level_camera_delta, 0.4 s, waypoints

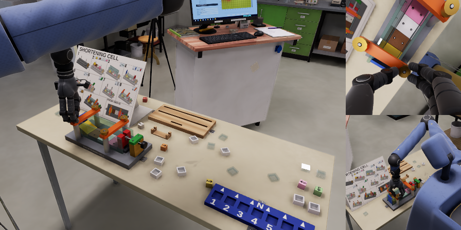R -401 592 924, 0 100 -3, -1 -3 -100, 21, tips 0 -22 176, 15 21 178, -15 21 177. Base. Camera 727, 1 53 85, 100 -2 0

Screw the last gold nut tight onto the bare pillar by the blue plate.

R500499500500589500485t500513495i500490496m500490496 B500500500
